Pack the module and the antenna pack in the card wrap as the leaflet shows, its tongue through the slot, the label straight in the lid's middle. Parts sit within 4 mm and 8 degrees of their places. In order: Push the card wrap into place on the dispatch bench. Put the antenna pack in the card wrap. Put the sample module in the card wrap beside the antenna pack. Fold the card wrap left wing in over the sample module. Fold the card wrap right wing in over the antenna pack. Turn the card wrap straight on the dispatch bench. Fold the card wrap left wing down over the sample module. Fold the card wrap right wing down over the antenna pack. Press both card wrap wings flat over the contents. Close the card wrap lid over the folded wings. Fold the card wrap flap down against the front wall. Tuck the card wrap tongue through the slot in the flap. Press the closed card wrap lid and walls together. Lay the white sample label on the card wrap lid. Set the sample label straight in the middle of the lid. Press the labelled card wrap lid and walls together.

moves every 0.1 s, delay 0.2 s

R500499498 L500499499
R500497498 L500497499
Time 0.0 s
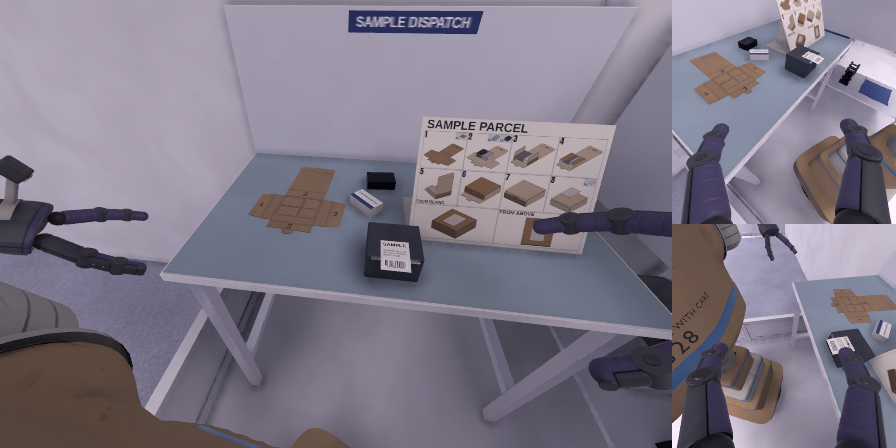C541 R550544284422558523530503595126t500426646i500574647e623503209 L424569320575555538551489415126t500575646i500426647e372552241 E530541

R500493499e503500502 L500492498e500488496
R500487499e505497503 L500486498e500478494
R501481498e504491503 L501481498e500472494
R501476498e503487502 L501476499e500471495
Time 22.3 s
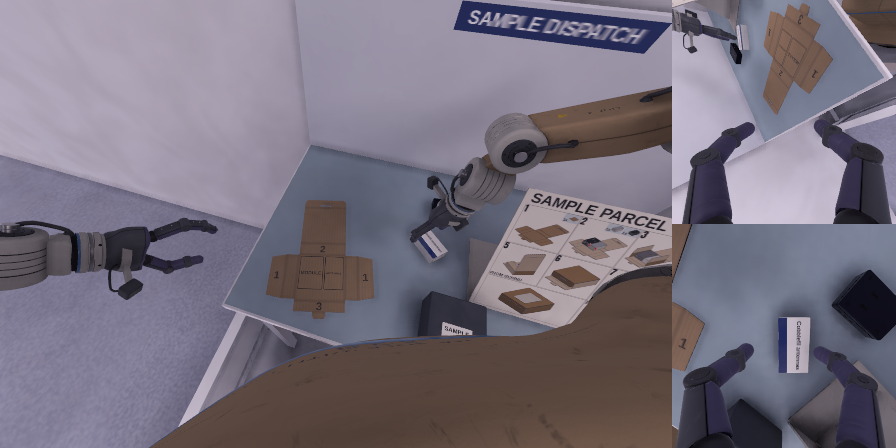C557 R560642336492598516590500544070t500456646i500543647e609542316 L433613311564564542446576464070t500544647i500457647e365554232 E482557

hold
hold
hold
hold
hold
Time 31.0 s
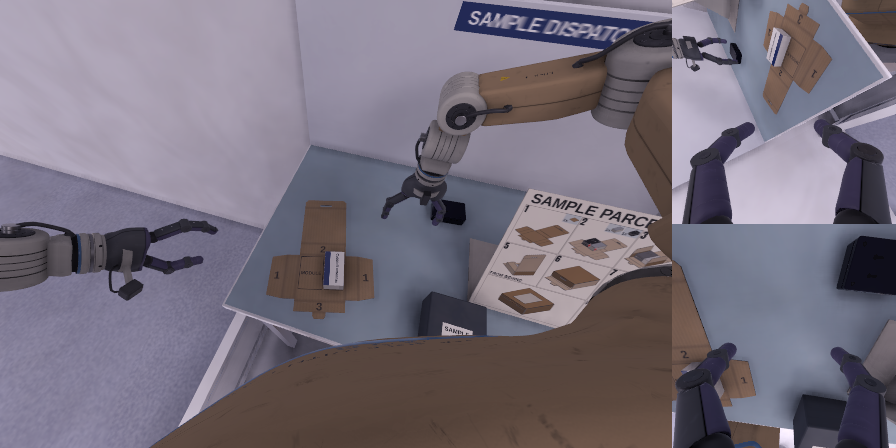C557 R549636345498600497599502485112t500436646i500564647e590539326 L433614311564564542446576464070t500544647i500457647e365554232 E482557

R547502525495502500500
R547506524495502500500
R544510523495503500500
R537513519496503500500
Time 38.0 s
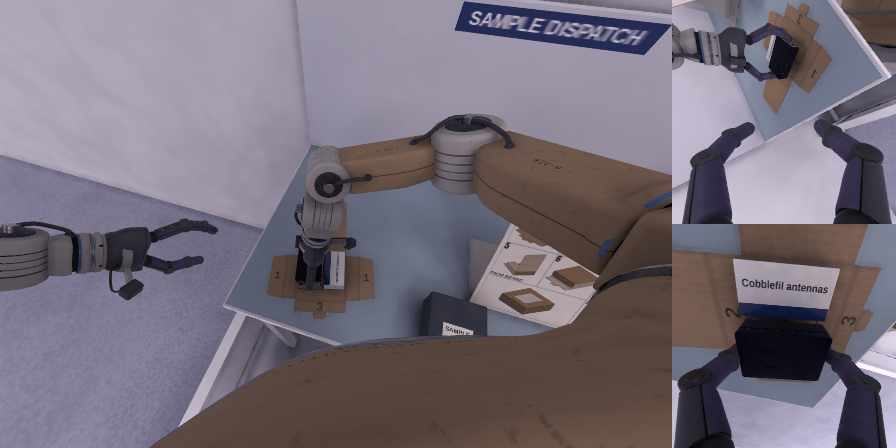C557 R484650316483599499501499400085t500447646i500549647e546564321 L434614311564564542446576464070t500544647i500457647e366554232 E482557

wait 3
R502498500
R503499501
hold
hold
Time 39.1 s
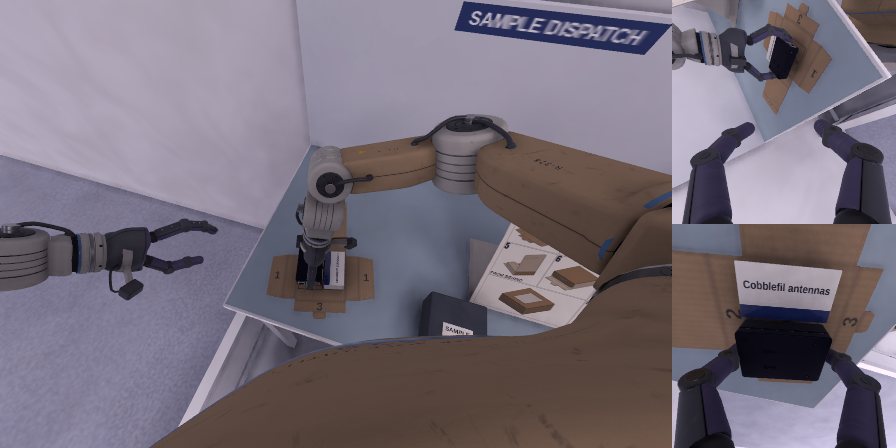C557 R484650316482598500501500400085t500447646i500549647e547564321 L434614311564564542446577464070t500544647i500457647e366554232 E482557

R502509500
R502506499
R501503499t500521499i500469496
Rt500507500i500489500
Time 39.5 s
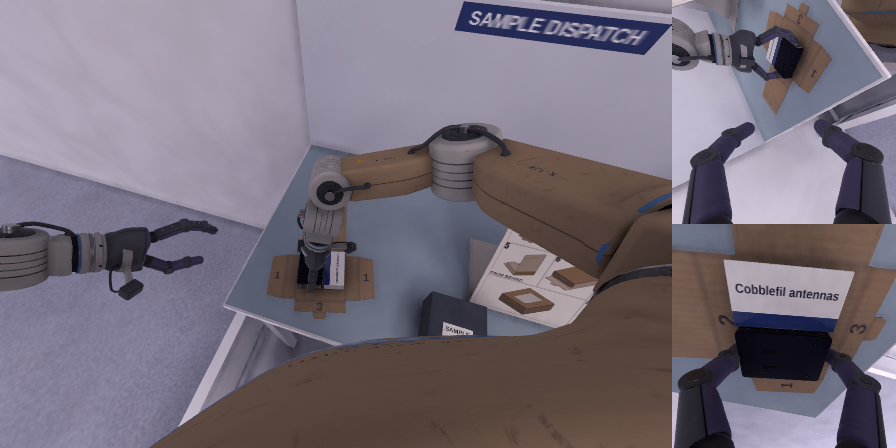C557 R484655316483598499501499400085t500447646i500549647e546567320 L434614311564564542446577464070t500544647i500457647e366554232 E482557

Rt500499500i500501500
Rt500497500i500503500
Rt500495500i500504500
Rt500492500i500510500
Rt500495500i500508500
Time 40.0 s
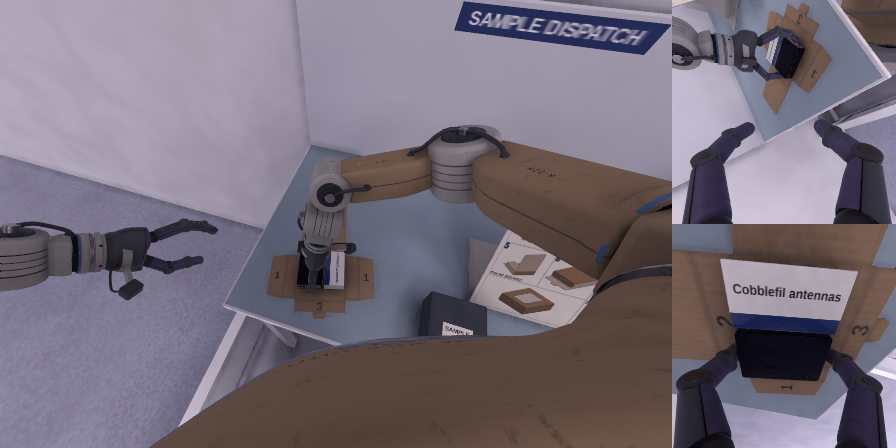C557 R484656316482598500501500400090t500444646i500551647e546567319 L434614311564564542446577464070t500544647i500457647e366554232 E482557

Rt500499500
hold
hold
hold
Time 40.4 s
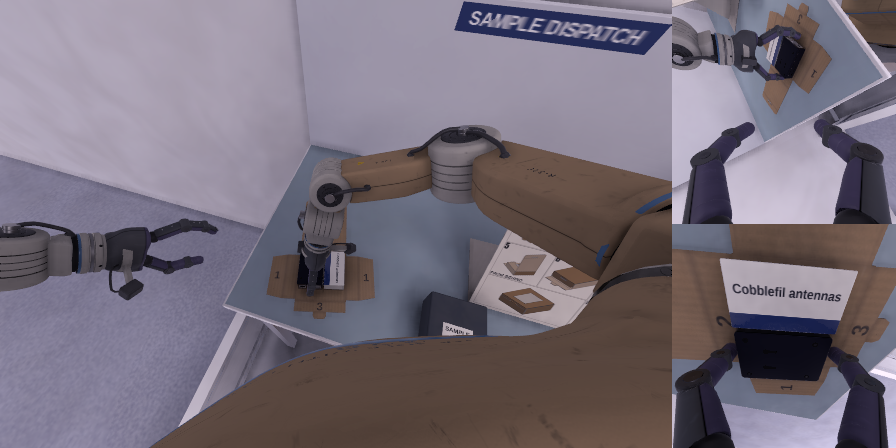C557 R484656316482598500501500400104t500439646i500560647e546567319 L434614311564564542446577464070t500544647i500457647e366554232 E482557

hold
R498481503501504501500t500514500i500489500
R495463507501510502500e499480509
R494450509500517503500i500489500
R494444510499522505500i500503500e502466513
R495440511499526506500t500502500e504455514
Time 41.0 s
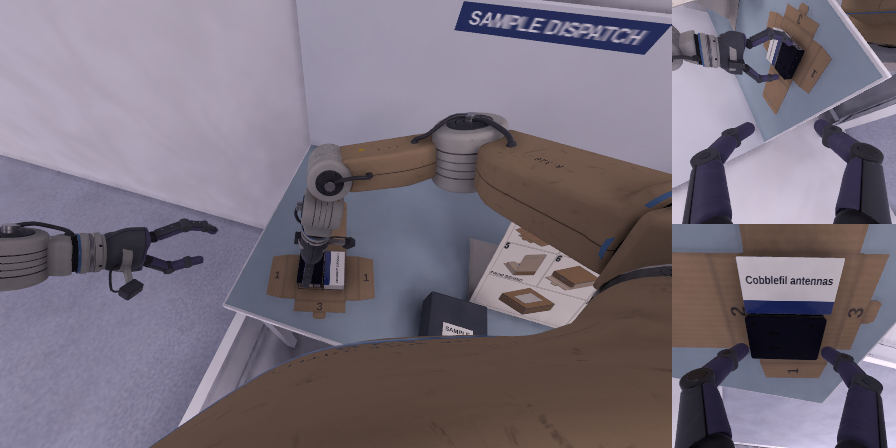C557 R482647318481598502491501400082t500452646i500551647e547563321 L434614311564564542446577464070t500544647i500457647e366554232 E482557

R497440510498527507500t500504500e504449512
R499441509498527507500t500507500e505449508
R501440509497527508500t500508500e509447505 Le501501502
R505441508496526508500t500509500e514449502 Le500497502
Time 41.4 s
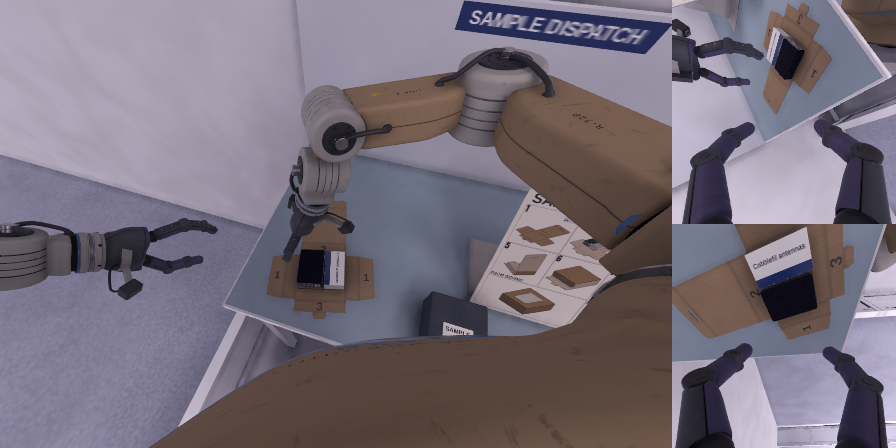C557 R480622323473596509456496410082t500456646i500555647e549547327 L434613311564564542446577464070t500544647i500457647e366554232 E482557

R510442507496526509500t500503499i500490500e521452500
R521447505496526509500t500503500i500496500e528456497
R532455501495526510500t500502500i500489500e539467497
R542481494495526511500i500489500e547491500
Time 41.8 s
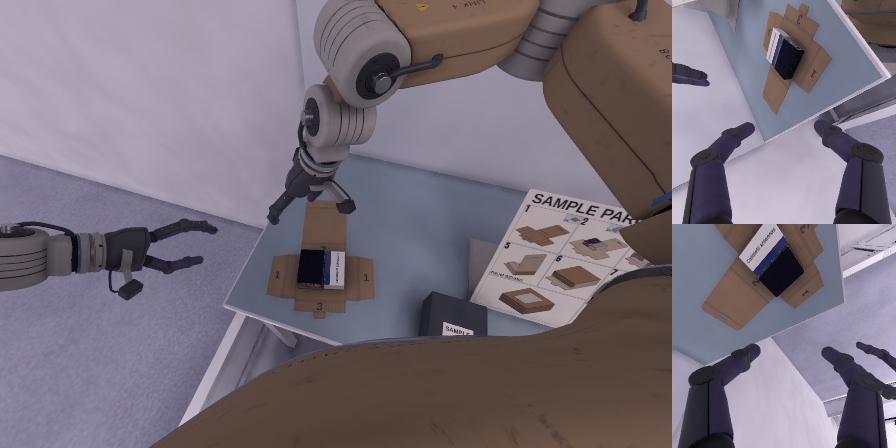C557 R482599327466593517427485433070t500464646i500550647e555526328 L434614311564564542446577464070t500544647i500457647e366553232 E482557

R548508490495525511500i500489499e546512501
R547530486494525511500i500493500e542528502
R540540485493524512500t500511498i500486498e534538501 L503500500
R534546483493524513500t500501500i500496500 L511509500
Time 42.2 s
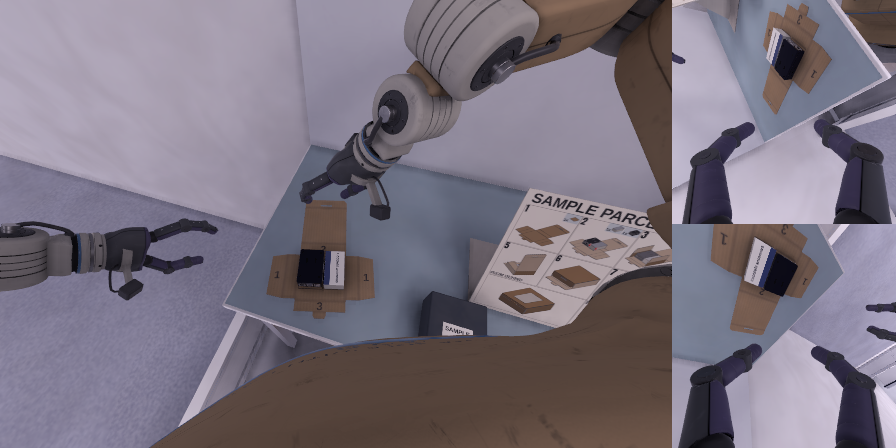C557 R499594325460588525411469466056t500466646i500539646e572519328 L434614311564564542446577464070t500544647i500457647e366553232 E482557

R530547483493523513500t500505500i500490499 L521519500
R526546483493522513500t500495501i500502501 L529526501
R522545484493520513500 L532528501
R519542485493519512500 L531528501
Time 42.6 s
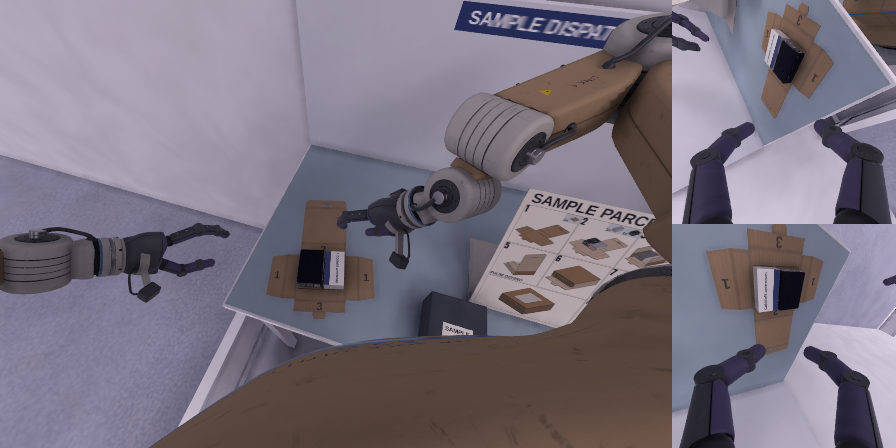C557 R512613319453583530413451501042t500471645i500530646e587538327 L439619311564564542446577464070t500544647i500457647e367556235 E482557

R518537489495517511500t500498500 L527525500
R516534491496515511500 L524525500
R516535494496515511500 L520527500
R514532495497514511500 L515527500
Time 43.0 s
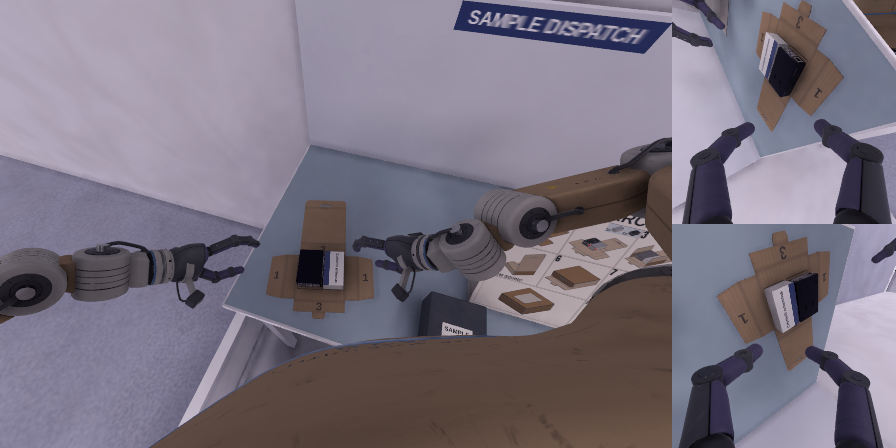C557 R519631313449579534426440529050t500467646i500533647e609563309 L451631312564565542446576464070t500544647i500457647e373565240 E482557

R509522497499510508500 L509519500
R504510499500505505500 L504509500
L501502499
R499500500501500501500
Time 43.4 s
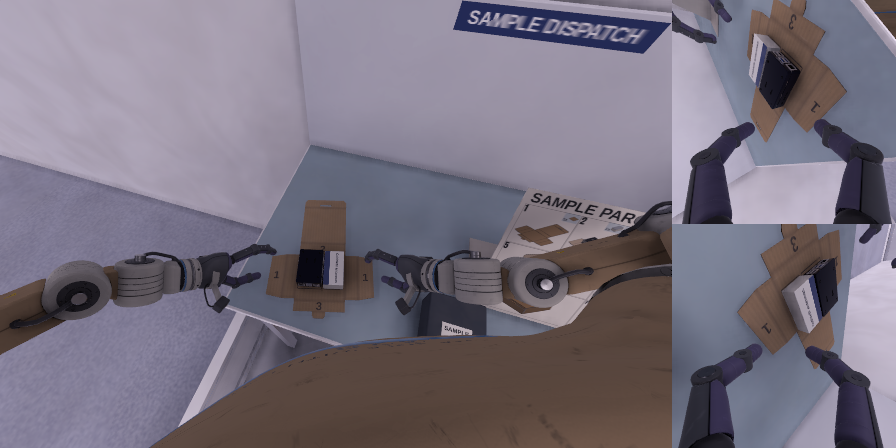C557 R525643311447575539439434544050t500466646i500533647e618573293 L457641313564564542446577464070t500544647i500457647e378573244 E482557

hold
hold
R499498499
hold
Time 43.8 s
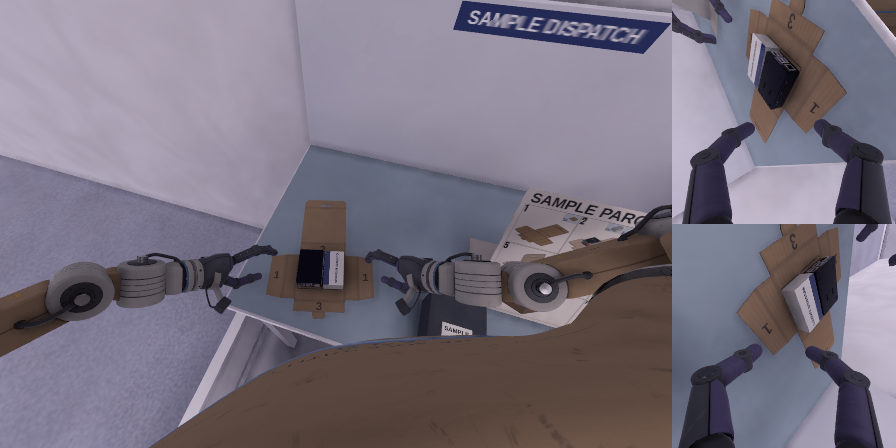C557 R525644311446574539440433544050t500466646i500533647e618574292 L457641313564565542446576464070t500544647i500457647e379573244 E482557

R495500497 L500500498
R485503492 L500504494
R477506488 L500508491
R472507485 L500510490
R471506487 L500509491
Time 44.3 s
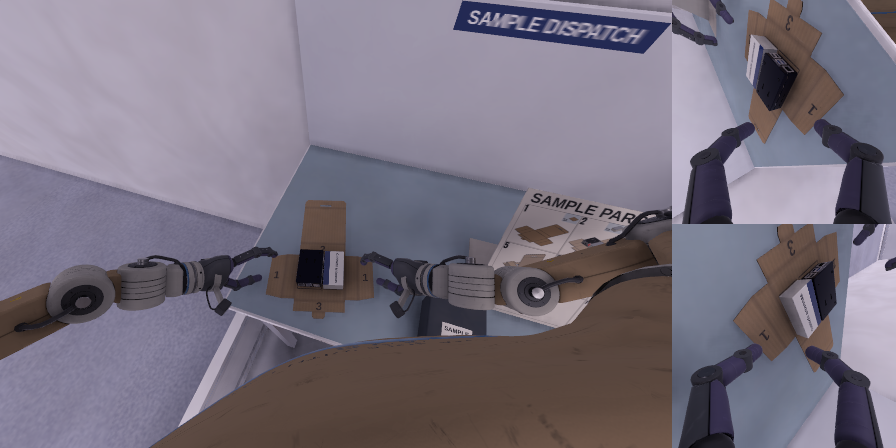C557 R521645309446574539440433544050t500466646i500533647e616577291 L457643312564565542446576464070t500544647i500457647e379574243 E482557

R471506489 L501507495e501501501
R471505492 L501505498
R471504493e470519500 L501504499
R473505494 L501505499
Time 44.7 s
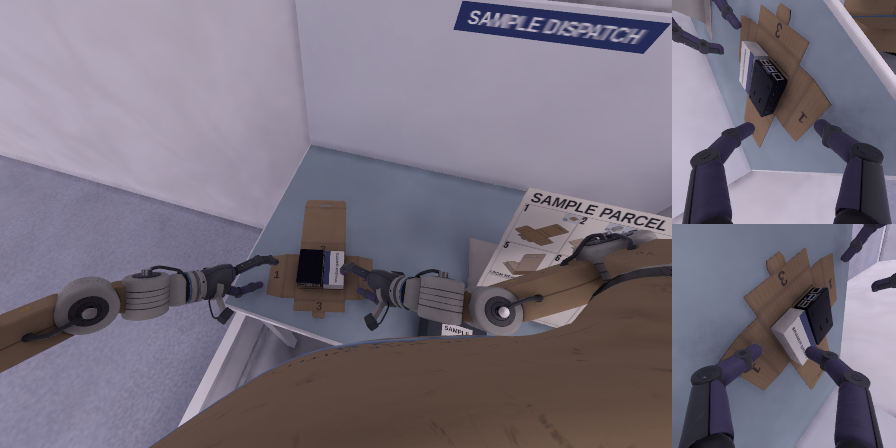C557 R509648305446574539440433544050t500466646i500533647e606588289 L457646309564564542446576464070t500544647i500457647e379576242 E482557

R475509496 L502507499
R481511499 L503507498
R491508500 L506503499
R497505499 L507501499
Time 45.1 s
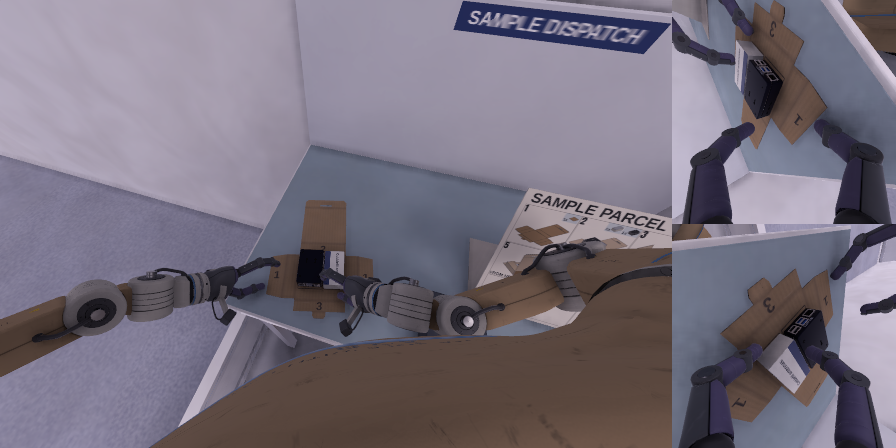C557 R498652303446574540440433544050t500466646i500533647e594596289 L458649309564564542446576464070t500544647i500457647e381577242 E482557

L507500499t500502500
Rt500494502 L506498499
Rt500493502 L506496499t500503500
R501501500t500492502 L507492498
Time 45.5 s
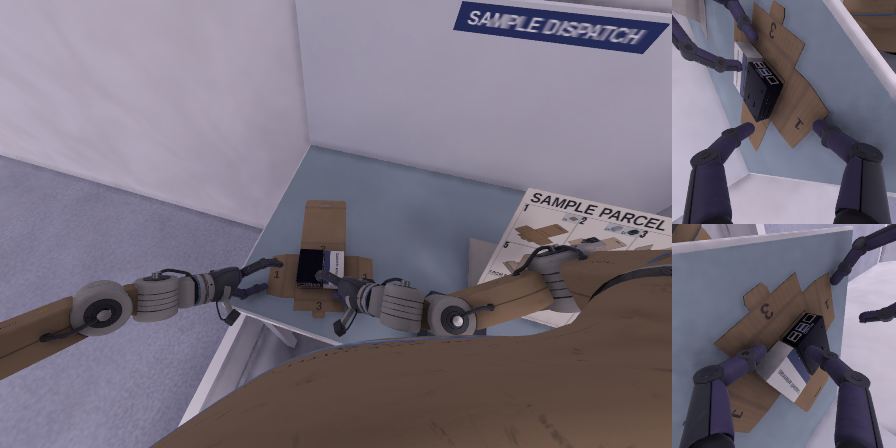C557 R496653304446574540440433544045t500471644i500533647e592597289 L459650310563565543446576464068t500542646i500457647e382578243 E482557

Rt500491502 L508489498
Rt500490503 L510486498
Rt500489503 L514485497t500496500
Rt500489502 L518487497t500494500
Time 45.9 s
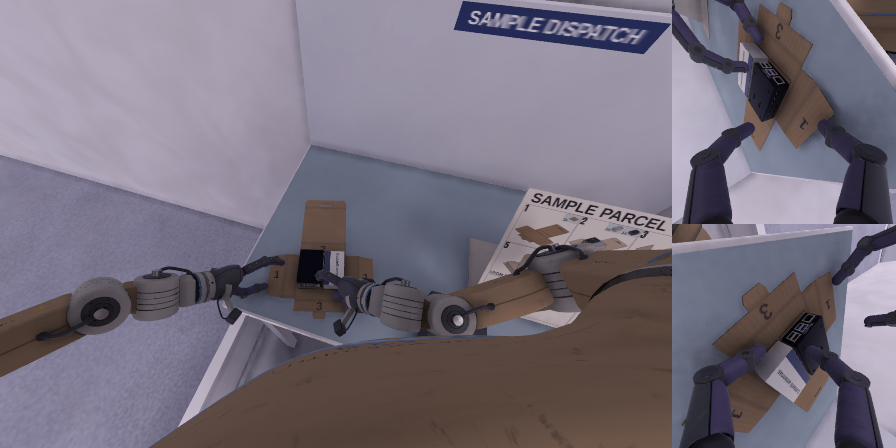C557 R496653303446575539440433544046t500471645i500533647e592597289 L461647310563565543445576465074t500548646i500457647e382577244 E482557

Rt500488502 L524490496t500492500
Rt500488502 L527494496t500491500
Rt500488502 L528499497t500492501
Rt500487502 L521504499
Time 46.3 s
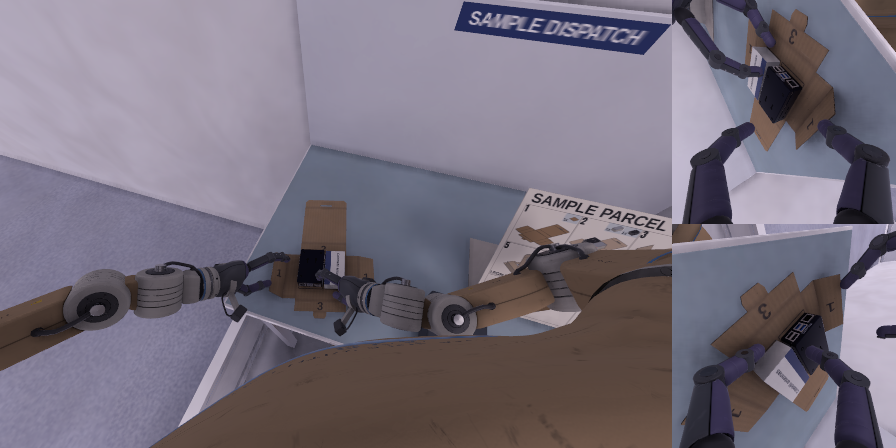C557 R496653304447575540440434544047t500469646i500533647e592597289 L466642310562566543444575465070t500544645i500457647e382576246 E482557

Rt500486502 L512501500
L506500499t500500501
Rt500485502 Lt500501500
L501499499
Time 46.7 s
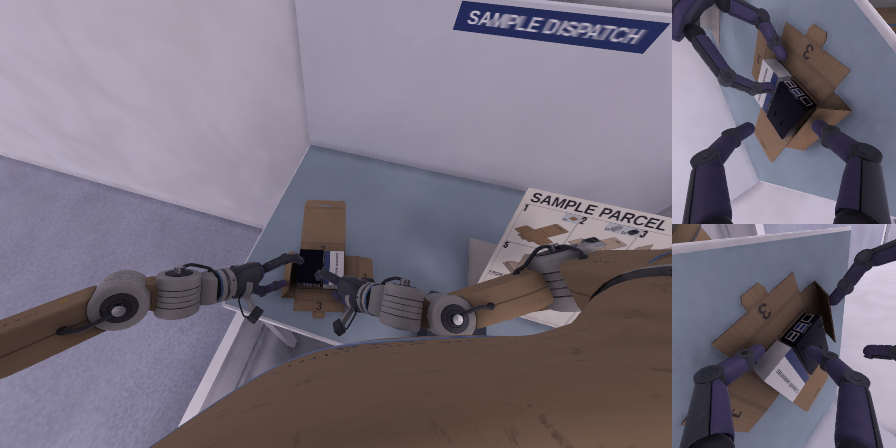C557 R495652304446574539440433544047t500469646i500533647e591597289 L473643309563565542446576464067t500541646i500457647e385579248 E482557

Rt500484501
Lt500501500
R502503499t500483501 L499499498
R505494497501498500500 L490498493t500502500
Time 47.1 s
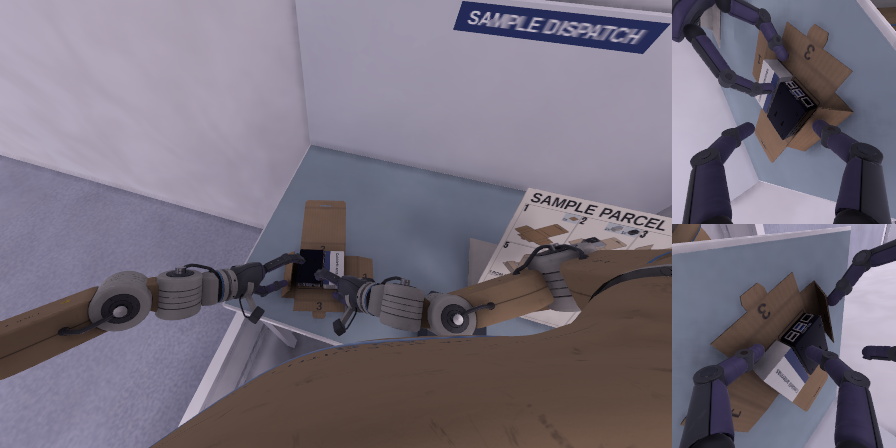C557 R495652304446574539440433544048t500469646i500533647e592597289 L473643309563565542446576464068t500542646i500457647e386579248 E482557

R507484495501495501500 L481497485
R504473498501489502500t500487501 L484498475
R498468505501485503500t500502500 L496501470
R496476513500485503500t500511500 L510505479e500505493
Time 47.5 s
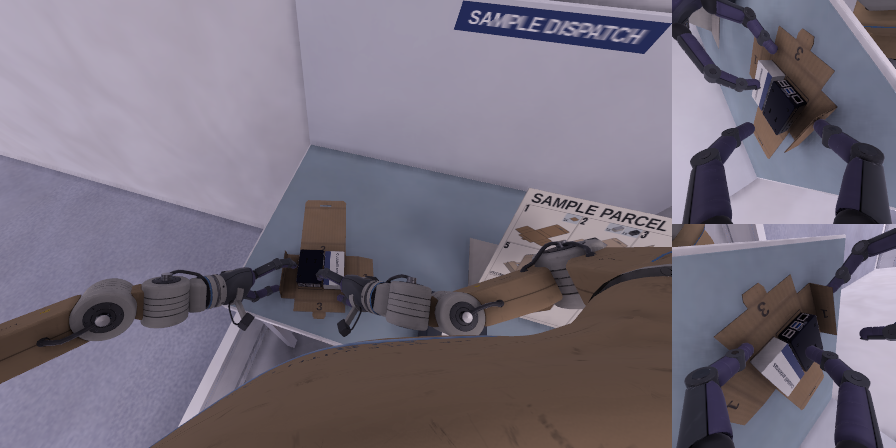C557 R497648302444574537439433541063t500454647i500533647e594595289 L468643305563565543446576464070t500543646i500457647e382578244 E482557

R496489518500488502500t500512499 L521507492
R496496522499489501500t500508499e499477526 L526508499
R495497524499489501500t500504499e496478524 L527508501
R492497531500486502500e493478525 L528508507
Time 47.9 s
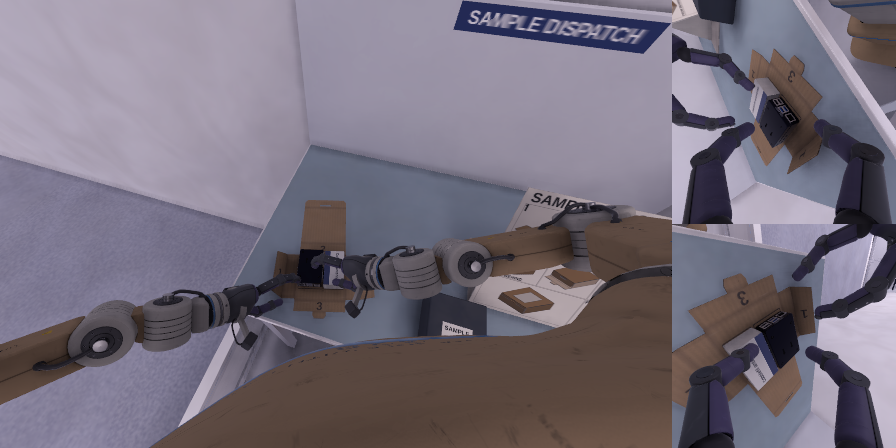C557 R494640309435571527435430528053t500464646i500533647e598586300 L473645298564564542446577464070t500544646i500457647e382580240 E482557

R488499539500482503500t500501500 L527509514
R485501543500480503500 L518509514
R482504541500480503500 L508507509
R480509529501481502500
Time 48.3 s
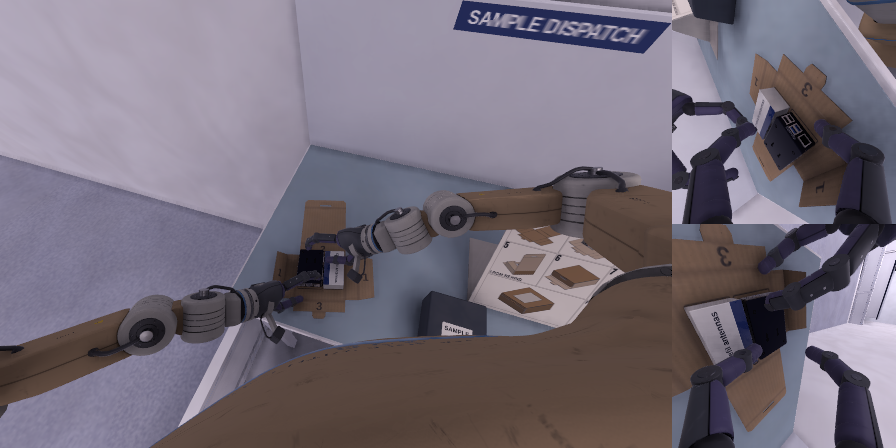C557 R490640323428569512432427513050t500466646i500533647e595577310 L484649303564564542446577464069t500542646i500457647e391586246 E482557

R481513516501481503500 L500502500t500506501
R486514504501481503500 Lt500508501
R491512497501482503500 Lt500509501
R495507494500489501500 Lt500510501
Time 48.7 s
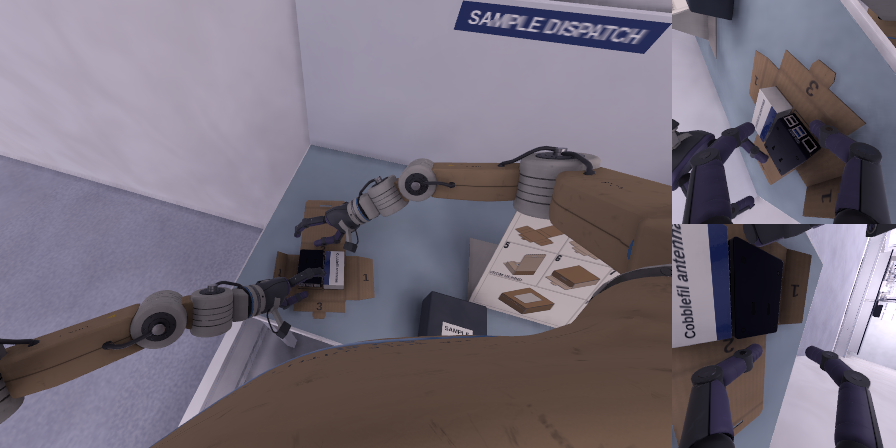C557 R482645333425566492435424494050t500466646i500533647e582575317 L485650304564565542446576464064t500538645i500457647e394587247 E482557

R498503494500496500500 Lt500511501
R500500494 Lt500512501
R500499494 Lt500513500
R500499495 Lt500513500
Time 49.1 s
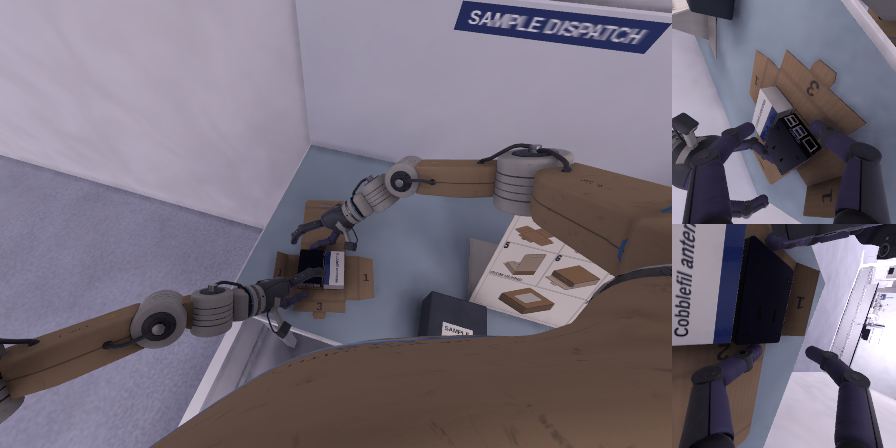C557 R480648331426564482438423485050t500466646i500533647e574575318 L485650304564565542446576464065t500539646i500457647e394587247 E482557

R501499497 Lt500514500
R501498499 Lt500514500
R501497502 Lt500515500
R501497503 Lt500515500
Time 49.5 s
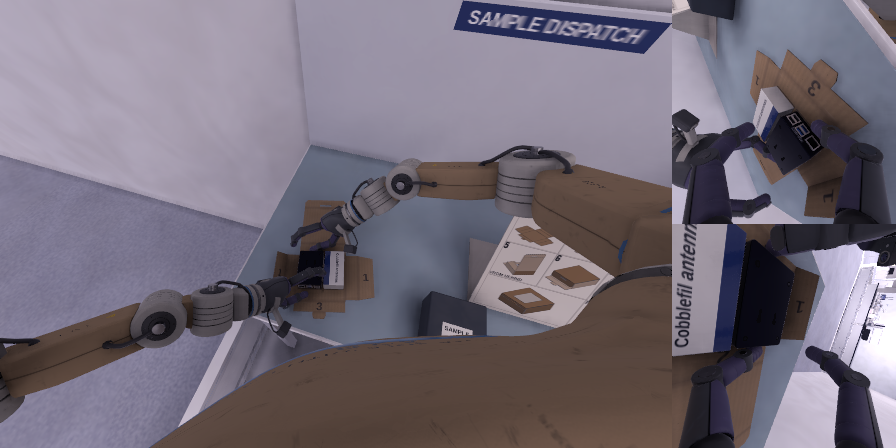C557 R480648329426564482438423485050t500466646i500533647e575575318 L485650304564565542446576464066t500540646i500457647e394587248 E482557

R501498502 Lt500516500
hold
Lt500517500
hold
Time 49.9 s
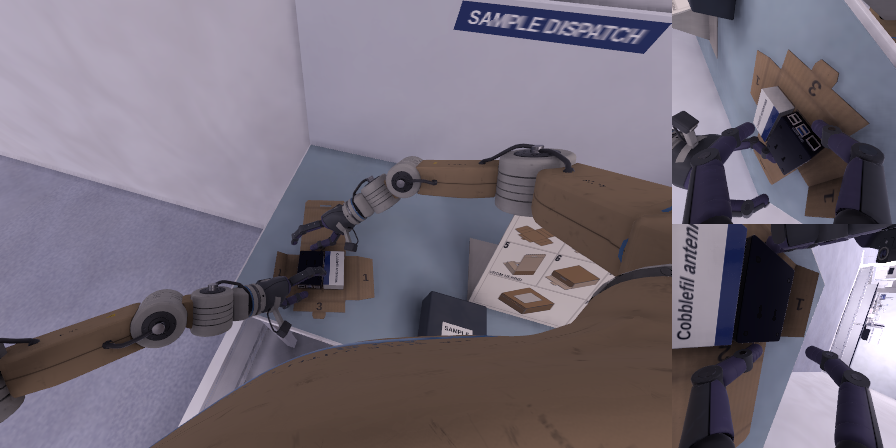C557 R480648330426564482438423485050t500466646i500533647e575575318 L485650304564564542446576464067t500541645i500457647e394587248 E482557

Lt500517500
Lt500518500
hold
Lt500518500
R499498499 L498505498t500518500
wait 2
Lt500518499
hold
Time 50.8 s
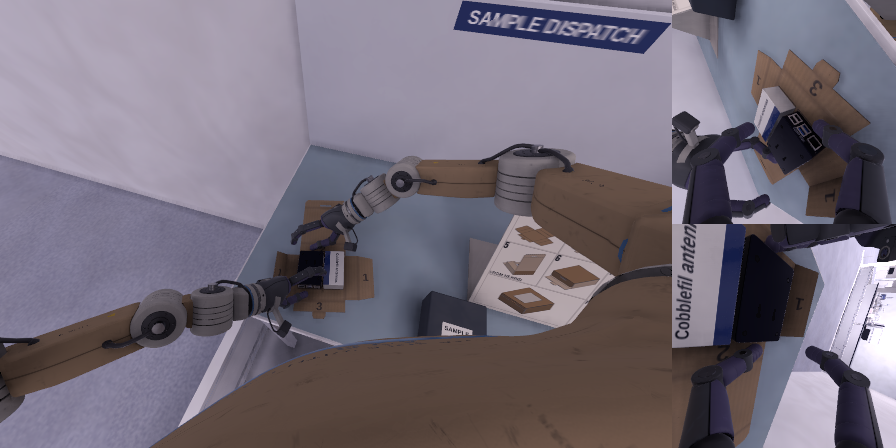C557 R480648331426564482438423485050t500466646i500533647e575575318 L485650304564564542446577464068t500542646i500457647e394586248 E482557

R502499500500501500500
R513497505500506499500
R527494511500511498500 L498505498500499500500
R538494510499515498500
R544496506499518497500e546495486
R546498499499519497500e547494482
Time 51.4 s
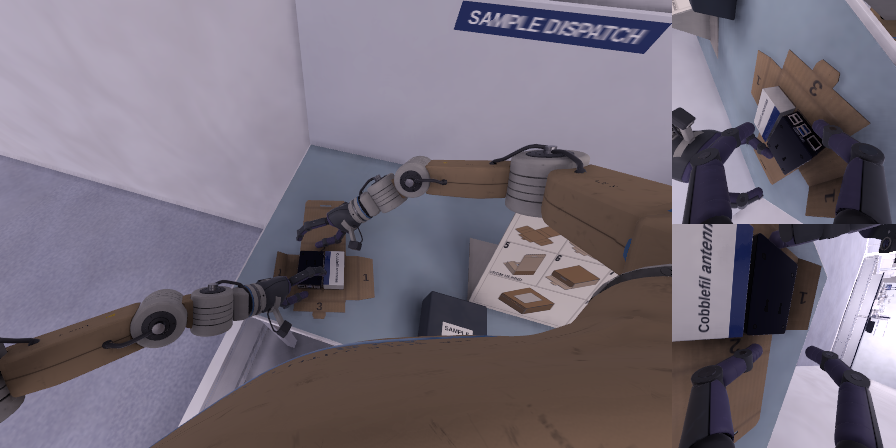C557 R485647333425565488435424490050t500466646i500533647e581574317 L485650304564564543447577464068t500542646i500457647e394587248 E482557

R547499493500519497500
R544500484500519498500
R540500475499519498500
R535500467499519497500
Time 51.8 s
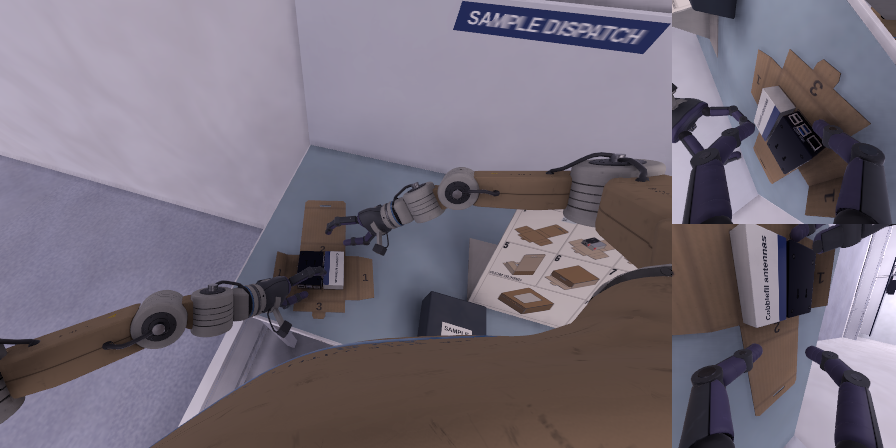C557 R504646335428569507432427509050t500466646i500533647e601572310 L485650304563564543447577464068t500542646i500457647e394587247 E482557

R528501462500518497500
R518503459500518498500
R510505458500519498500
R504508463500516497500
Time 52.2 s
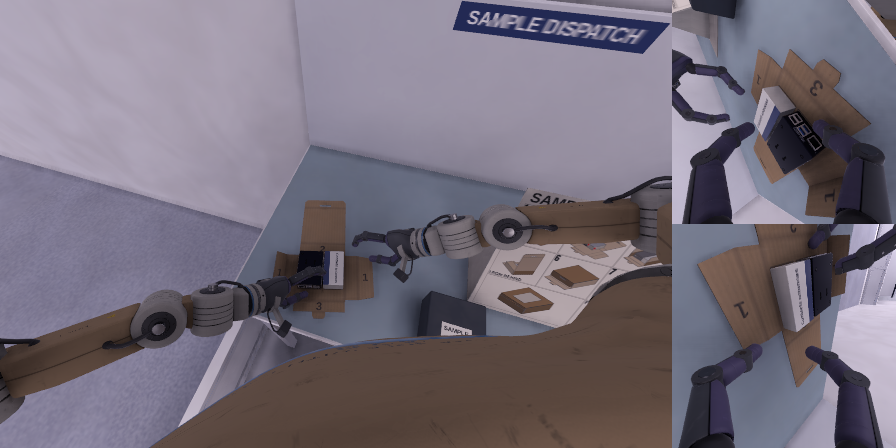C557 R519647323435572525434430528050t500466646i500533647e615571298 L485650305563564543447577464068t500542646i500457647e393587248 E482557

R500510472500512498500e493524481 Lt500517500
R497510485500506499500
R497509495
R495505499 Lt500517499
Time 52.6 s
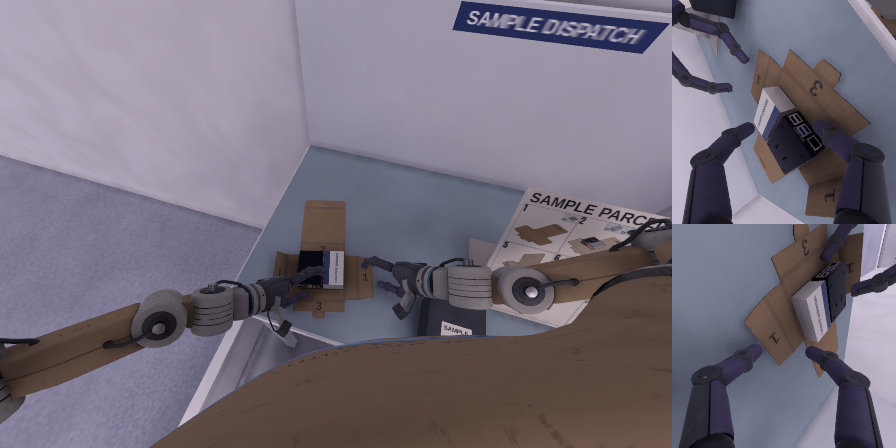C557 R523650309445574538439433543050t500466646i500533647e616579288 L485650305563564543447577464068t500542646i500457647e394587248 E482557

R493501499
R492500499
R493499499 L498505498
R495496499t500498501
